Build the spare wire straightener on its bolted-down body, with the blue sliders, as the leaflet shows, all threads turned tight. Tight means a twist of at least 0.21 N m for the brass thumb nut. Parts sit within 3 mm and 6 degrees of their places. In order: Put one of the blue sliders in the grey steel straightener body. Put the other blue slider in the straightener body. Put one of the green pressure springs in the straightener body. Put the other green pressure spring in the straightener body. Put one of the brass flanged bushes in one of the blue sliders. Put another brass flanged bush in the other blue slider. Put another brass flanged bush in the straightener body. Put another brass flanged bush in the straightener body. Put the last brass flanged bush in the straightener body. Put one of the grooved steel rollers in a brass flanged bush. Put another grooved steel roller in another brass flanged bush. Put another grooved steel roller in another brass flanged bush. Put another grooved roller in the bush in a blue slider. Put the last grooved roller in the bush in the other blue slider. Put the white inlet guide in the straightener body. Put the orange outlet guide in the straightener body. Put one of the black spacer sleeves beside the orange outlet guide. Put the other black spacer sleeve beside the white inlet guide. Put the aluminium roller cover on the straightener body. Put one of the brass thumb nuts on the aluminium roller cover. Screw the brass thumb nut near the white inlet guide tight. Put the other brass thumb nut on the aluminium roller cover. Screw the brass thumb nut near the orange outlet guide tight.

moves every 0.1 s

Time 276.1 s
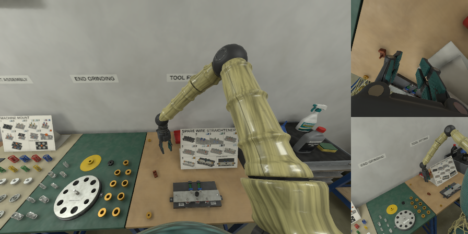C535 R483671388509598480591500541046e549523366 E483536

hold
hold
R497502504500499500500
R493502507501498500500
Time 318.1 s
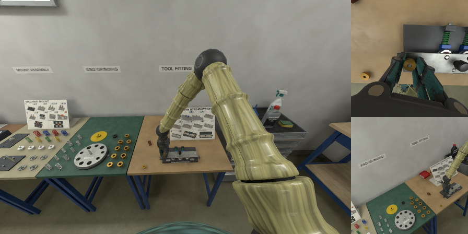C535 R479689393500600500598500478027e532527366 E483536

R500500501500502500490
R500500501500511500500
R500500501500520500500
R500500501500524500500
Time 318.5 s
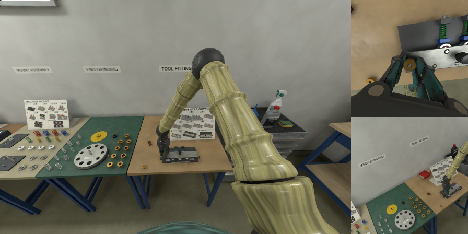C535 R479689393500600500591500458027e530526365 E483536

R500500501501526500500
R500500500501527499500e482494493
R500500500500525499500
R500500500500519500500
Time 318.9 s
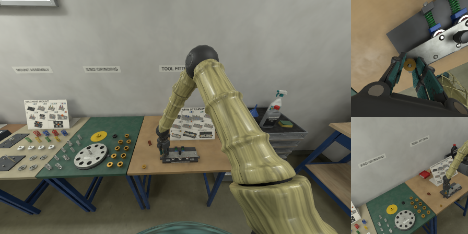C535 R479689393500600500572500430027e524523363 E483536

R500500500500500500500
hold
hold
hold
hold
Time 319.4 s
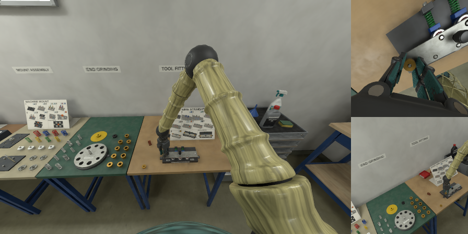C535 R479689393500600500571500430027e523523363 E483536

R500500500500499500510
hold
hold
hold
hold
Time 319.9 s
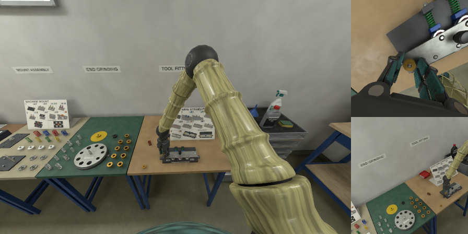C535 R479689393500600500572500430037e523523363 E483536

R500497499
R500494499
R499490500
R499485500
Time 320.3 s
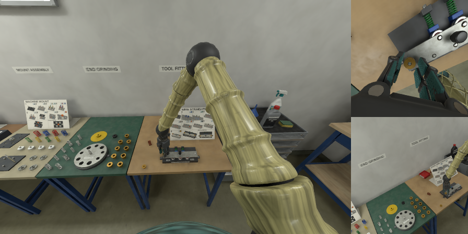C535 R479686393500600500572500430037e524521362 E483536

R500484499
R500486499e509491497
R500490500
R500493500
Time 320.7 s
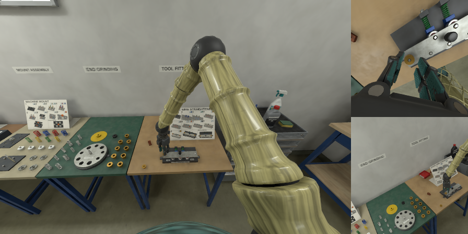C535 R479680393500600500572500430037e527517360 E483536

hold
hold
hold
Re507502503
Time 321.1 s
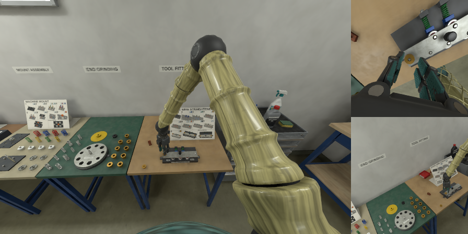C535 R479680393500600500572500430037e527517360 E483536

Re518506507
Re526510510
Re529513511
Re530514511
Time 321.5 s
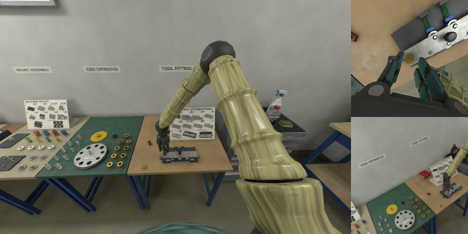C535 R479680393500600500572500430037e537520364 E483536

R500499500e532516511
Re533519511
Re533522511
Re533523510
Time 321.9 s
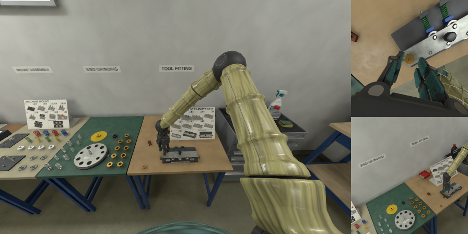C535 R479679393500600500572500430037e551528369 E483536

Re533526510
R500500500e533528509
Re529527507
Re518518504
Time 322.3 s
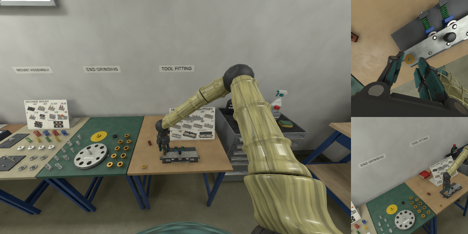C535 R479680393500600500572500430037e565540372 E483536

hold
hold
hold
R497500498500496500500
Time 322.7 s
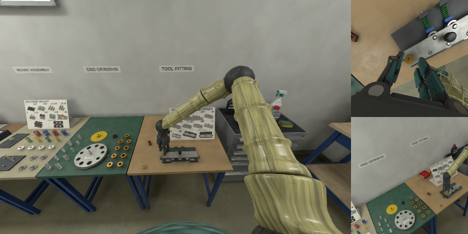C535 R479680393500600500572500431037e567542373 E483536

R494501497500492500509
R487503494500485500500
R479504490500477500500e487509504
R472505486500468500500e482512505
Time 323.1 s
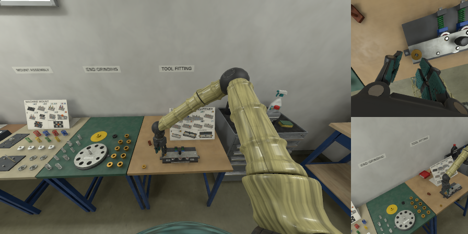C535 R472681390500600500589500454046e563544374 E483536

R468507483500461500500e476512505
R463508481500456500500e472514505
R462508480500454500500e470515504
R463507481500455500500e471514503
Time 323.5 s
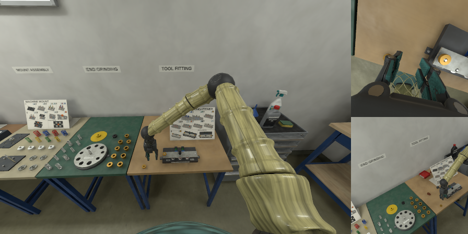C535 R456684381501600500598499520046e551550376 E483536

R466507483500459501500e473513502
R472506485500466501500e479513502
R477505488500472501500e483511501
R483504492500480500500e485507500
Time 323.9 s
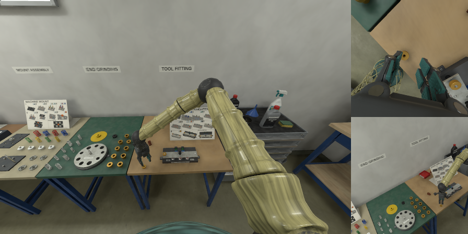C535 R444687376500600500577500564046e540555377 E483536

R489505494500487500500e490506500
R493505496500492500500e496506501
R497505498500496500500e498506501
R499504500e498502500
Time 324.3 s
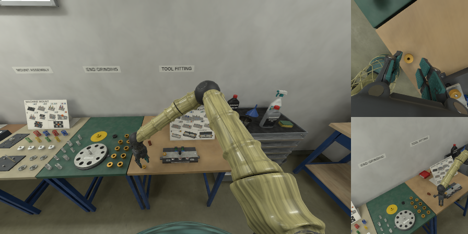C535 R442689374501600500569500572046e537558377 E483536

R500504500
R500502500
R500502500
hold
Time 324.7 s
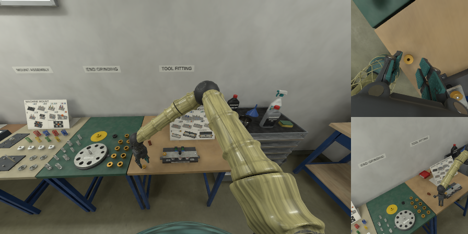C535 R442690374500600500570500572046e536558377 E483536

hold
hold
R500503499
R500508499
R500513499500501501500
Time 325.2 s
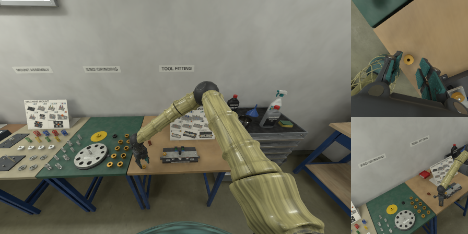C535 R442692374501600500570500572046e536559377 E483536

R500516499
R500515499e496510501
R500513499e497509501
R500509499e499508501
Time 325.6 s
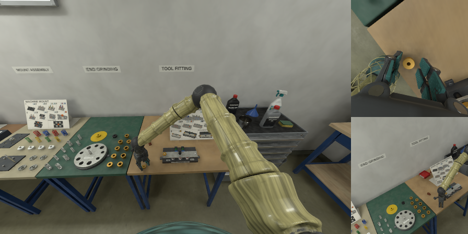C535 R442699374500600500570500571046e534563377 E483536

R500506499
hold
hold
R499499500501500500471
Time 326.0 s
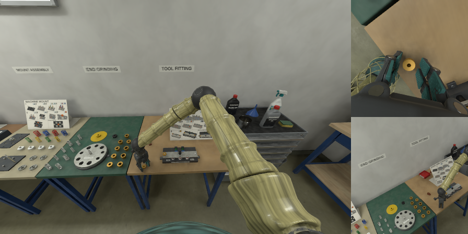C535 R442700374500600500570500571046e534565377 E483536

hold
R500500500500500500500
hold
hold
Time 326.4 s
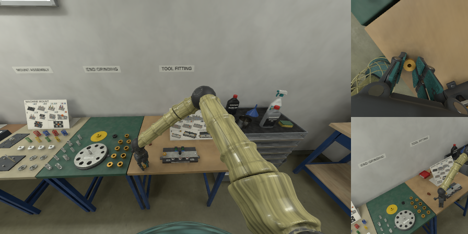C535 R442700374500600500570500571027e534564377 E483536

hold
R500494500
R500488500
R501477500500499500500e508486499
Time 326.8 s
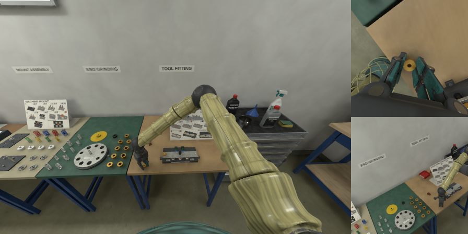C535 R442698374499600500570500571027e535562377 E483536

R504470499500496500500e514482499
R513472502500489500500e520483499
R522479505499481500500e528487500
R533488508499471500500e537494501
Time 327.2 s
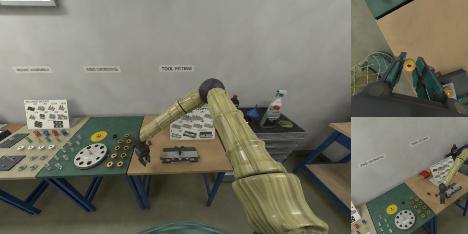C535 R447686375499600500557500582027e544555377 E483536

R542492510500464499500e543495500
R549495511500459499500e547496498
R550494511500457500500e550496496
R550494511500456500500e550496494
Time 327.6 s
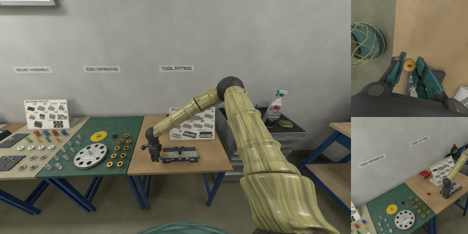C535 R468683380499600500500500600027e565553376 E483536

R550495511500456499500e548497492
R549495511500457499500e547497490
R549494511500458499500e546497488
R549494511500457499500e547496486
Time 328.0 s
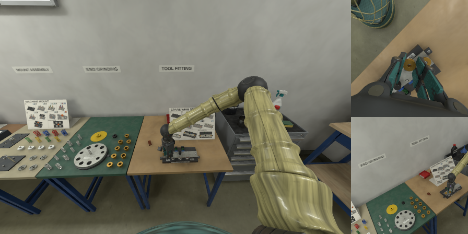C535 R490681385500600500439500579027e586552371 E483536

R548495510500457499500e545499485
R548494511500458499500e544499483
R547494511500459499500e541499482
R546495510500460499500e540501481
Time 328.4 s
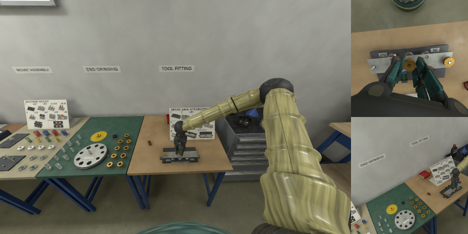C535 R511679390500600500404500526027e606552364 E483536

R546495510500460499500e540501479
R545495510500460500500e538502478
R541495510500464500500e534502479
R533497508500471499500e525503484
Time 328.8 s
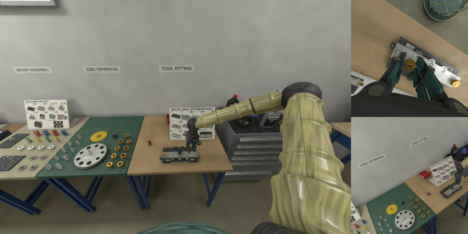C535 R531677394500600500405500468027e623553354 E483536

R523502505500478499500e517504489
R514508503500485499500
R508511502500492499500
R503510501501497500500
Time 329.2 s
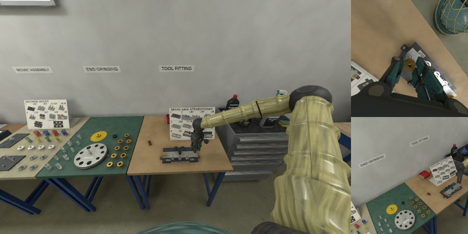C535 R539679396501600500416501446027e628554351 E483536

R500507500
R499504499500500500500
R499502499
hold
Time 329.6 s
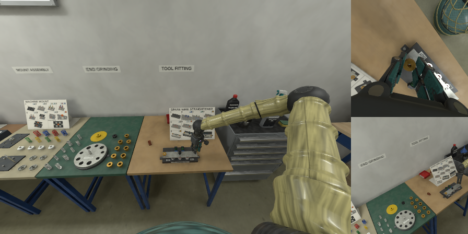C535 R539682396501600500416501446027e627555352 E483536

R500501500
hold
hold
hold
R499499498
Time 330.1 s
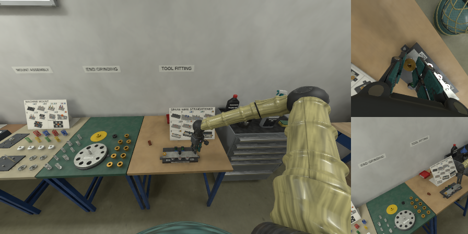C535 R539682396501600500416501446027e627555352 E483536

R499500496
R500501496
R500502498
R499504499
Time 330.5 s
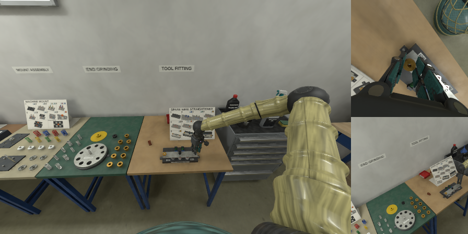C535 R539683395501600500416501446027e627556352 E483536

R499505499
R499504500
R499503500501500501500
R500504499
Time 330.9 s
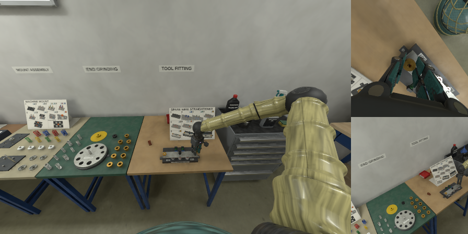C535 R539685395501600500416501446027e627556353 E483536

R500504499e500506501
R499504500
R499504500
R500503500
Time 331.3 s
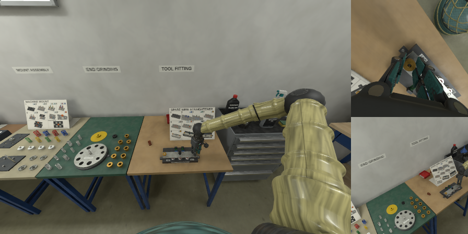C535 R539688395500600501416500446027e627558353 E483536

R499501499
hold
hold
R499500500
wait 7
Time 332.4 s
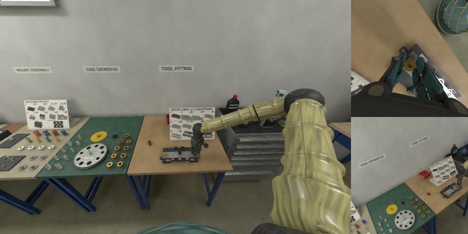C535 R539688395500600501416501446027e627558353 E483536

R499500500500513500504
R499501499500528500500e501502500
R499501499500538500500
R500501499500545501500e500503500
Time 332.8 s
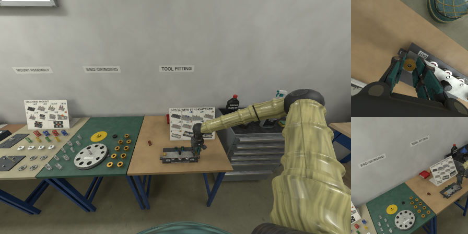C535 R539688395500600501402501479027e626558353 E483536

R499501499500549501500
R500501500500550501500e500503500
R500501500500549501500e502504499
R500501500500549501500
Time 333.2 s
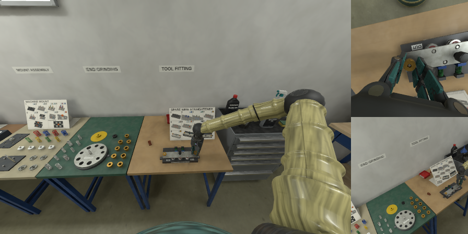C535 R539688395500600501410500543027e627559353 E483536

R500501500500549501500e501504500
R500501500500550500500
R500501499500550501500e502504499
R500501499500549501500
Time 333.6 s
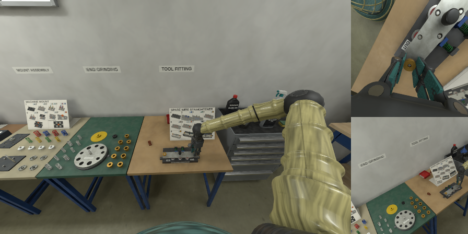C535 R539688395500600501463499593027e627560353 E483536

R500501499500549501500e502504499
R500501499500549500500
R500501499500549500500e503504499
R500501499500549501500
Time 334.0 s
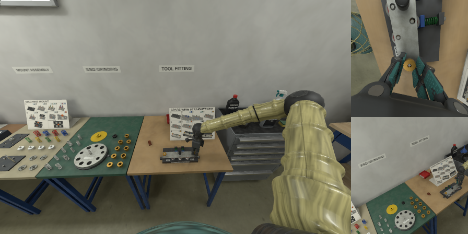C535 R539688395500600501545499589027e628561353 E483536

R500501499500549501500
R500501499500549501500e500502500
R500501499499549500500e503505499
R500501499499549501500
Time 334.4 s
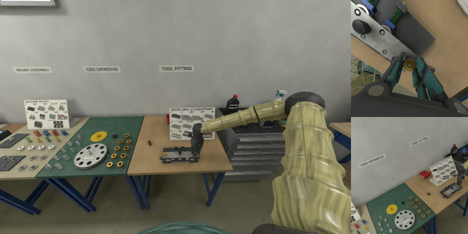C535 R539688395500600501590499543027e628562353 E483536

R500501498500549501500e502503499
R500501498500550501500
R500501498499551501500e502504499
R500501498499551501500
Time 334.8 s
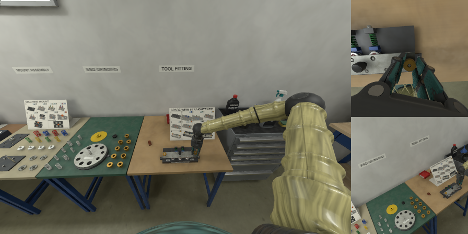C535 R539688395500600501595500469027e629562352 E483536

R500501498500551501500e502504499
R500501499500551501500e502505499
R499501499500549501500e502505499
R499501499500542501500
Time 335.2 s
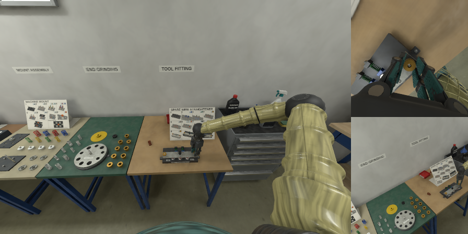C535 R539688395500600501537501407027e629563352 E483536

R499501499500529500510
R499501499500502500500e502502499
R499501499500477500500e502502499
R500500499500461500500
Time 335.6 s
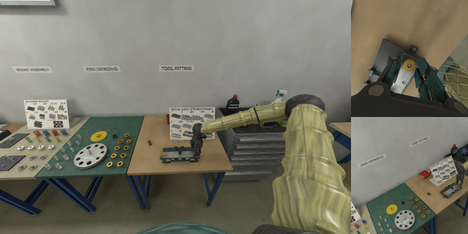C535 R539688395500600501530500405037e630564352 E483536

R500499500500452500500e500497500
R499499500500449500500
R499499500500449500500e498498501
R499499500500449499500
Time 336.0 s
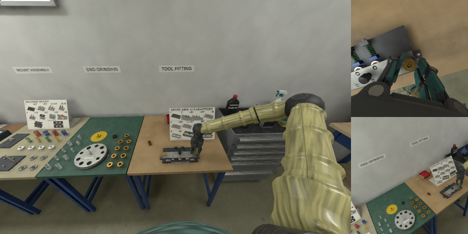C535 R539688395500600501587500451037e629563352 E483536

R500500499500450499500e500498500
R500500499500450500500
R500500499500449500500e500500500
R499499500500449499500
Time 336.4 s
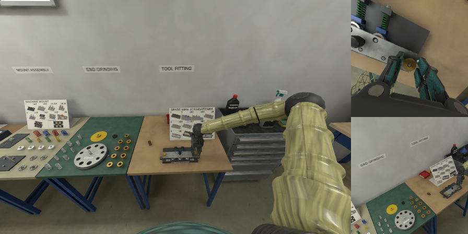C535 R539688395500600501596500527037e629562352 E483536

R499500500500450499500e498497501
R499499500500449500500
R500499500500449500500e499498500
R500499500501450500500e500499500
